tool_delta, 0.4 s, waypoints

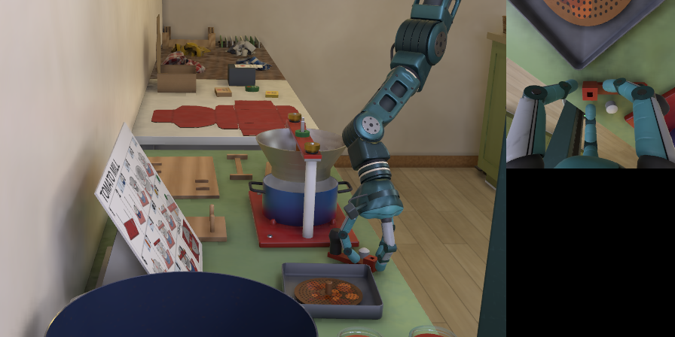R 244 571 1281, 0 100 0, -34 0 94, 46, tips 0 -31 152, 27 15 152, -27 16 152. Base. Camera 1356, 1 30 96, 100 -2 0

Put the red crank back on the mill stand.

R499500501500500500487t500508501i495497501m506496501 B500500500
